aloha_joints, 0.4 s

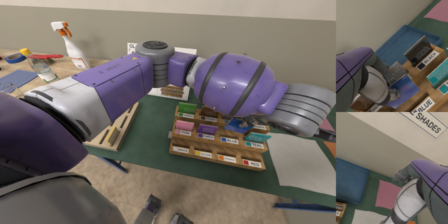R joints 132 52 -57 88 -102 108 -149, 502 -289 541, 0 0 -100, 100 0 0, 96, tips 15 -12 123, 21 106 124, 4 106 125, -13 107 122. L joints 105 5 -90 106 45 -102 100, 455 -98 206, 4 3 -100, -99 -9 -4, 3, tips 15 -36 124, 21 -54 126, 4 -54 125, -12 -52 121. Torso joints 464. Base. Head 28 52. Camera 137 34 544, 54 29 -79, 47 -88 0
[1.830, 0.090, -1.564, 1.842, 0.780, -1.782, 1.752, 0.03, 0.015, -0.036, 0.124, 0.021, -0.054, 0.126, 0.004, -0.054, 0.125, -0.012, -0.052, 0.121, 2.300, 0.901, -0.997, 1.536, -1.779, 1.891, -2.594, 1.00, 0.015, -0.012, 0.123, 0.021, 0.106, 0.124, 0.004, 0.106, 0.125, -0.013, 0.107, 0.122, 0.464, 0.000, 0.000, 0.000, 0.487, 0.908]

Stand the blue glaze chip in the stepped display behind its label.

[1.746, 0.080, -1.602, 1.786, 0.708, -1.758, 1.827, 0.00, 0.015, -0.057, 0.116, 0.020, -0.040, 0.120, 0.004, -0.050, 0.124, -0.012, -0.049, 0.120, 2.301, 0.900, -0.997, 1.536, -1.778, 1.892, -2.593, 1.00, 0.015, -0.012, 0.123, 0.021, 0.106, 0.124, 0.004, 0.106, 0.125, -0.013, 0.107, 0.122, 0.464, 0.000, 0.000, 0.000, 0.485, 0.908]
